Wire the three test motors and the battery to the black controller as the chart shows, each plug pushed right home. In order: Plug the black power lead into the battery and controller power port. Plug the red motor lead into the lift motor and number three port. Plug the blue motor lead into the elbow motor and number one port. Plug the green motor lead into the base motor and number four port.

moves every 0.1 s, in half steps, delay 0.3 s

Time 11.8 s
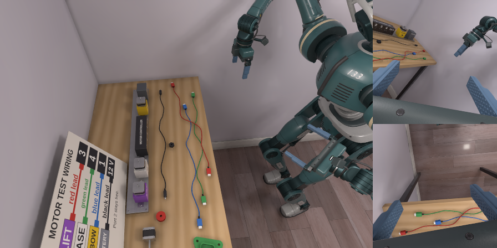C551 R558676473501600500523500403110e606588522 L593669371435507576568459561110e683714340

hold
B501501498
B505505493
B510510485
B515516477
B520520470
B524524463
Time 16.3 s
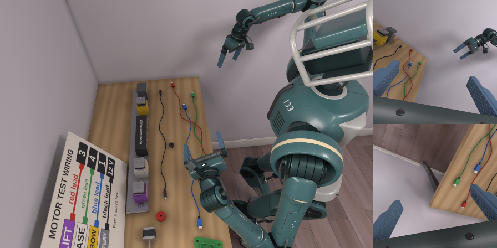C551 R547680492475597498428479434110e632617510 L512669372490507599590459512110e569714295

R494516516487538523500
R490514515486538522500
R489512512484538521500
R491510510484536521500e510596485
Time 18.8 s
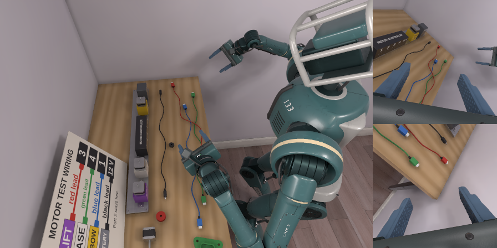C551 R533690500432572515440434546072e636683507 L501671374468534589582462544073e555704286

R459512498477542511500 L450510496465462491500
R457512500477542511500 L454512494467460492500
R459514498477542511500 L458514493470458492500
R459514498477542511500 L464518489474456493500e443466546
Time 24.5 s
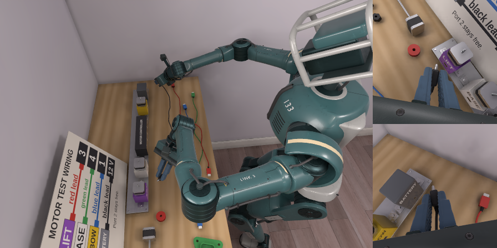C551 R461708493446571545563500578012e562659490 L474699354458577453425500566012e507638307

R510444474500466500500 L508452603500532500500
R519440466500466500500e527484527 L509454604500532500500
R531434456500466500500 L512456604500532500500e496470568
R538430448500466500500 L512456604501532501500e500470567
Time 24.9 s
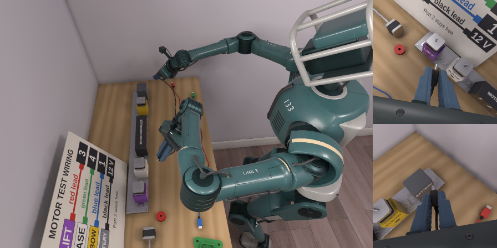C551 R460697489436571529541500591012e567654496 L475686368448578465445500583012e506631312

R542428446500468500500 L512454604501532501500
R542434446499470499500 L512458601500530500500
R538442451499472499500 L511462590500526500500
R534450458500476500500 L509466577501524501500
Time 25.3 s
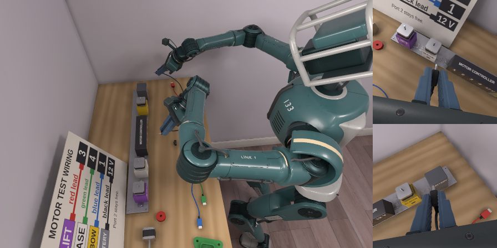C551 R466683480430571513518500598012e573650502 L478676390441578478465500594012e505625327

R528458466500482500500 L507472562501520501500
R521470473500486500500 L506480548500516500500
R510484485 L503490527
hold
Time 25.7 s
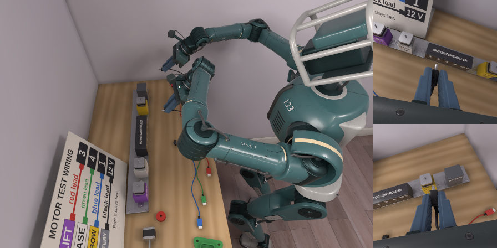C551 R474670470429571498498500600012e578646506 L480668409438578490484500599012e506622339

L500500500
hold
R500500500
hold
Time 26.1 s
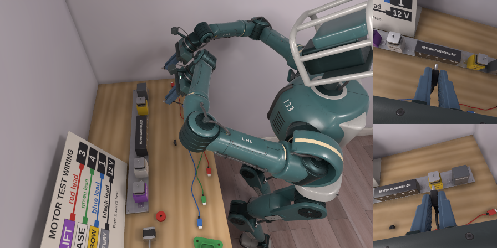C551 R477666467429571494491500600012e579644506 L481665415437578494491500600012e507621343

hold
R492526512 L492528512
R485556526 L485556526
R477584541 L477582538
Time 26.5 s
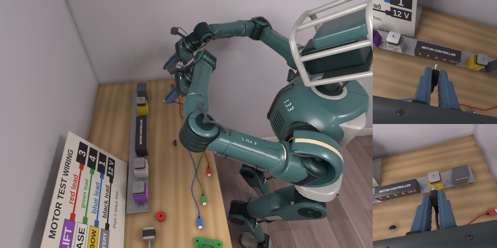C551 R477666467429571494491500600012e579644506 L481665415437578494491500600012e507621343

R476592545 L474592544
R476596545500500500500 L476598545501502499500
R473596546 L476598545e503548548
R473598546 L473598546e507550552
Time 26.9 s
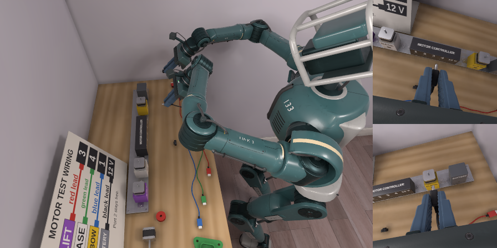C551 R474676471430571494491500600012e580649507 L479675420438578494491500600012e506626348

R473598546500500500500 L473596546
R471594541 L471596541
R467588535 L467590535
R463574521 L463574521
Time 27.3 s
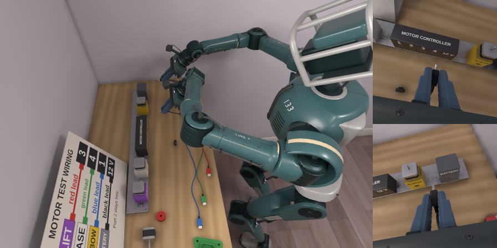C551 R469697481430571494491500600012e579658506 L474696430438579495491500600012e506637358

R459558507 L459558507
R464540498 L463542499
R471530496 L470530498
R484516500 L484516500
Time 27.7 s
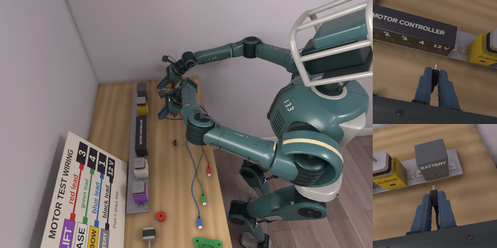C551 R462715488430571494491500600012e575666500 L467714437439579495491500600012e510649368

hold
hold
L500498500
hold
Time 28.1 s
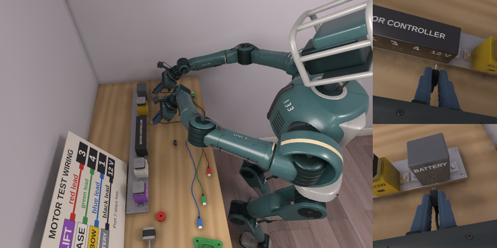C551 R456722488430571494491500600012e569669494 L461721437439579495492500600012e511654369

hold
R497502500 L497504500
R494508500500498500500 L494510500
R492510501 L492514501
R490508502 L489510501
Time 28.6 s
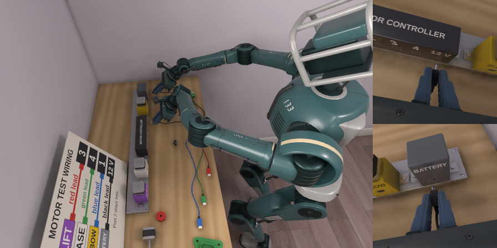C551 R456722488430571494491500600012e569669494 L461721437438579495492500600012e511654369

R489506501500498500500 L490508502
R490504499 L492506501
R490502499 L490502499
R490500499 L490500499
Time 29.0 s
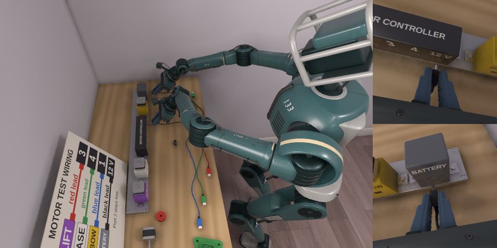C551 R455724488430571493490500600012e567670492 L459723437438579495492500600012e512656370

R487500499 L490500499
R484500500 L490500499
R480500496 L486500498
R477500496 L483500498
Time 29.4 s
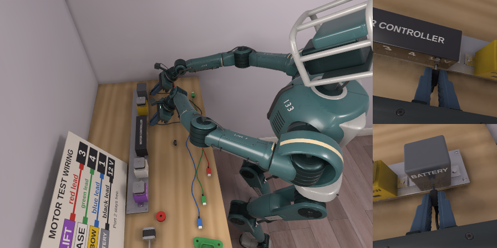C551 R452724488430571493490500599012e565671490 L457724437439579495492500600012e512657371

R474500496 L479500497
R474502496 L476500497
R480502496
L476500497
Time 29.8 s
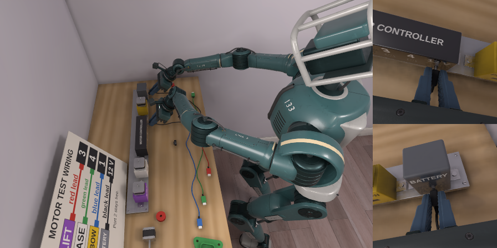C551 R451724489431572493490500599012e562670486 L457724437439579495492500600012e513657372

R487500497 L479500497
R494500498 L481500497
R500500497 L483500498
R503500497 L484500497
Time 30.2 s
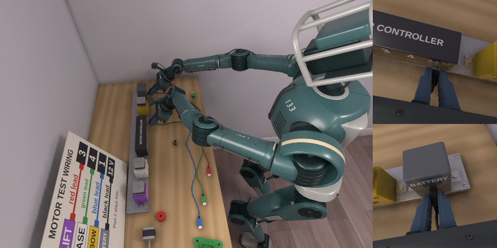C551 R450724489431572493490500599012e560670484 L457724437440580495492500600012e513658372

hold
hold
L490500496500500500500
L496500499501500496500
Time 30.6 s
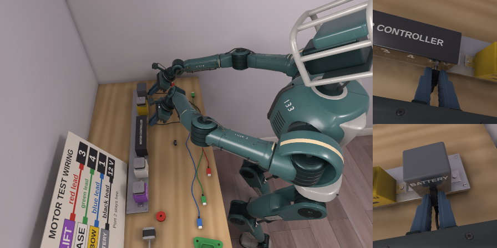C551 R450724488430571493490500600012e562670486 L457724437440580495491500600012e512657372

L499498499502500489500
L499498499503500484500
L499498499502500483500
L496498499501500487500
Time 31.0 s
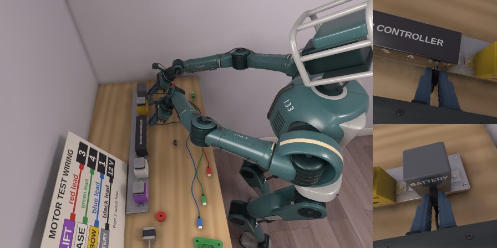C551 R450724488429571493490500600012e562670487 L457724437441581495491500600012e512657372

L494500498501500493500
L491500498
L487500497
L484500497
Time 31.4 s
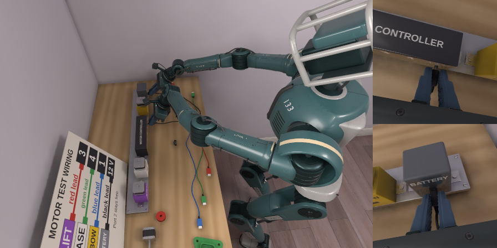C551 R450724488429571493490500600012e562670487 L457724437451587496492500600012e513657372

L481500497
L481500497
hold
hold
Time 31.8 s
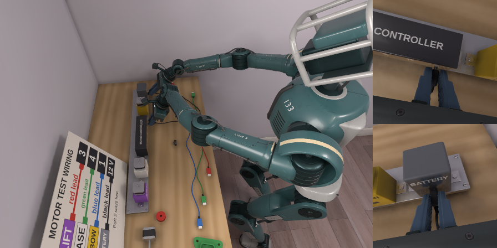C551 R450724488429570493490500600012e562670486 L456724437453588496492500600012e513657373

L489500498
L493500499
L496500499
hold
hold
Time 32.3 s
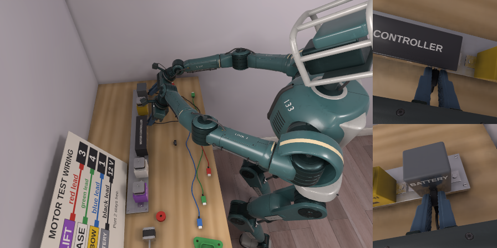C551 R450724488429570493490500600012e562670486 L455724437453588496492500600012e513658373

L499500499
L499500499499500501510
L500500500499500501508
hold
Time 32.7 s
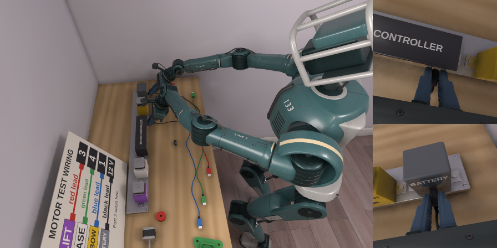C551 R450724488429571493490500600012e562670486 L455724437452588496492500600012e513657373

hold
hold
L503502500
L507502501
L508500499
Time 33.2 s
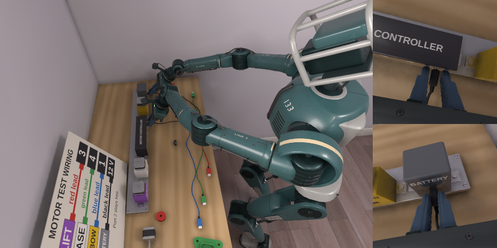C551 R450724488429571493490500600012e562670487 L455724437452587496492500600019e513657373

L506498500
hold
hold
L503500500501500499480
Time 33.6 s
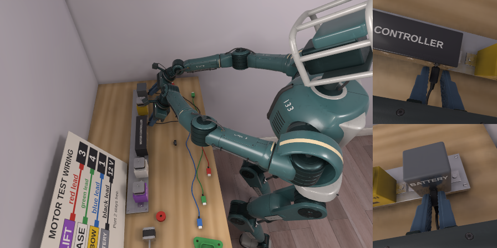C551 R450724488429571493490500600012e562670487 L456724437452587496492500600020e513657372

hold
L500500500500500500500
hold
L497500500
L493500499
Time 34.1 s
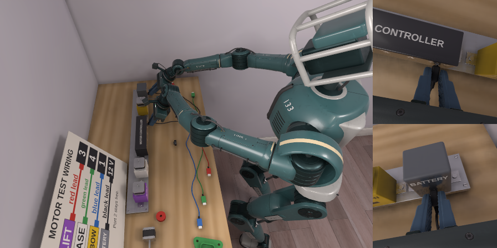C551 R450724488429571493490500600012e562670487 L457724437452588496492500600012e512657372

L489500498
L484500497
L481500497
L479500497
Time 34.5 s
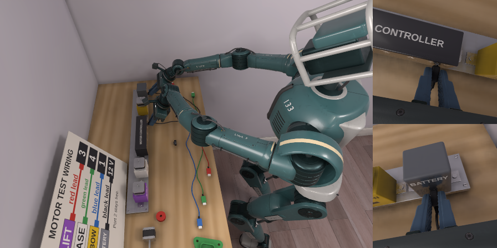C551 R450724488429571493490500600012e562670486 L457724437452588496492500600012e513657372

L477500496
hold
L481500497
L489500498
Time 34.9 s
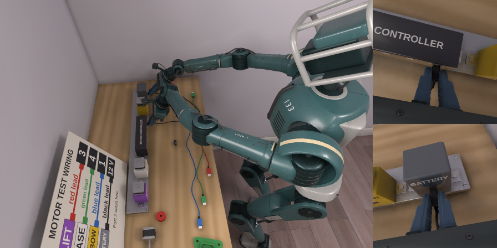C551 R450724488429570493490500600012e562670486 L456724437454589495492501600012e514658373

L494500498
L499500499
L500500500
hold
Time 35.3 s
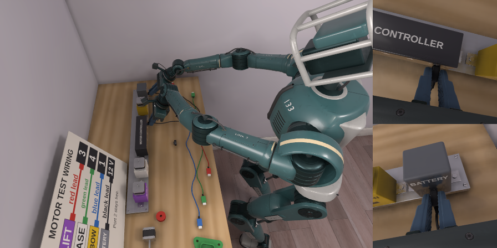C551 R450724488429570493490500600012e562670486 L456724437453588495492501600012e513657373

hold
R500500497
R500500497499500499510 L500500500500500500510
R500500497499500499508 L500500500500500500508
hold
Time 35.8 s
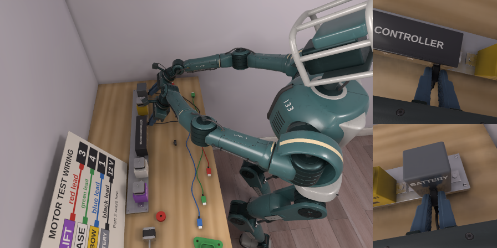C551 R450724488429571493490500600012e562670487 L456724437452588496492500600012e513657372

hold
R501496501 L501494499
R509478502 L513472501
R520456502 L527448500500500503500
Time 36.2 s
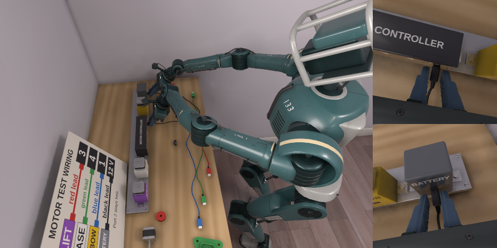C551 R450724488430571493490501600020e562670486 L456724437452588496492500600020e513657372

R534438498500502500500 L546438487501500508500
R546434490501506499514e545458558 L560446468498500514524
R554440475500516497500 L568470448497500524500
R563454459500524494500 L571494432496498531500
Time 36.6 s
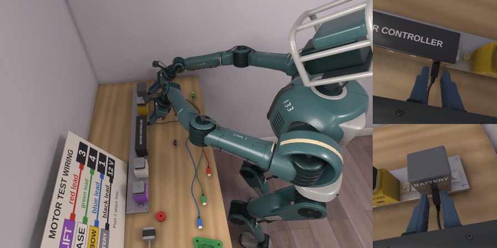C551 R452720488430571493490501600020e564668490 L459718437451587496492500600020e511654370

R568466451500528494500 L573508423496498534500
R568468448500530494500 L573512423495500536500e493488475
R566470449498530496500 L564514431495500536500
R564474452497528495500 L550518443495498536500
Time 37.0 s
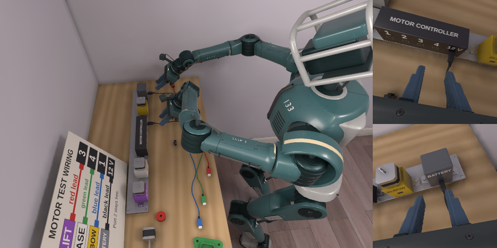C551 R463708483431572500500500600034e573660501 L472711427437578495492500600037e505645357

R557478457498526493500 L532526464496498531500
R546480463500522494500 L513528485496500529500
R538484469500518497500 L502526494496500523500
R531488474500514497500 L499520499497500519500
